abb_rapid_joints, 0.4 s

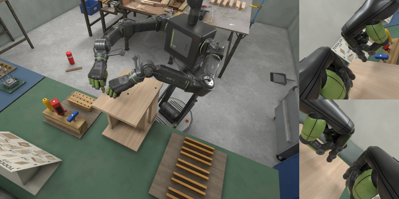R joints 98 10 -85 45 101 -44 -7, 712 27 1153, 20 27 -94, 73 60 33, 0, tips 21 44 80, 18 48 125, 6 44 75, -10 40 66, -22 39 60. L joints 87 27 -67 73 61 -57 28, 691 86 1156, 28 -20 -94, -89 31 -33, 0, tips 21 -44 80, 18 -48 125, 6 -44 74, -10 -40 67, -22 -39 59. Torso joints 453. Base. Camera 941 582 1778, -46 -45 -77, -74 67 6
T_ROB_R: MoveAbsJ [97.5,9.7,-85.1,44.9,101.0,-43.6,-6.7], vmax, fine, tool0;
T_ROB_R: g_MoveTo 0.0;
T_ROB_R: Set_thumb [20.7,44.4,80.1];
T_ROB_R: Set_index [17.6,47.9,124.6];
T_ROB_R: Set_middle [6.1,43.6,74.6];
T_ROB_R: Set_ring [-10.0,40.4,66.4];
T_ROB_R: Set_little [-22.3,38.6,59.6];
T_ROB_L: MoveAbsJ [87.4,27.0,-66.6,73.3,61.1,-56.8,28.0], vmax, fine, tool0;
T_ROB_L: g_MoveTo 0.0;
T_ROB_L: Set_thumb [20.8,-44.2,80.2];
T_ROB_L: Set_index [17.5,-47.7,124.5];
T_ROB_L: Set_middle [6.4,-43.5,73.9];
T_ROB_L: Set_ring [-10.1,-39.8,66.5];
T_ROB_L: Set_little [-22.1,-38.9,59.4];
Set_torso [453.2];
Set_base [0.0,0.0,0.0];

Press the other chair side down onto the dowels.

T_ROB_R: MoveAbsJ [96.0,10.8,-85.7,47.0,99.5,-41.6,-5.5], vmax, fine, tool0;
T_ROB_R: Set_thumb [21.5,45.2,80.4];
T_ROB_R: Set_index [17.3,47.7,124.4];
T_ROB_R: Set_middle [5.9,43.1,75.4];
T_ROB_R: Set_ring [-9.9,40.4,66.3];
T_ROB_R: Set_little [-22.3,38.6,59.5];
T_ROB_L: MoveAbsJ [87.2,27.0,-66.6,73.2,61.0,-56.6,28.0], vmax, fine, tool0;
T_ROB_L: Set_thumb [20.9,-44.8,80.7];
T_ROB_L: Set_index [17.5,-47.6,124.7];
T_ROB_L: Set_middle [6.3,-43.4,74.4];
T_ROB_L: Set_ring [-10.2,-39.8,66.4];
T_ROB_L: Set_little [-21.9,-39.0,59.8];
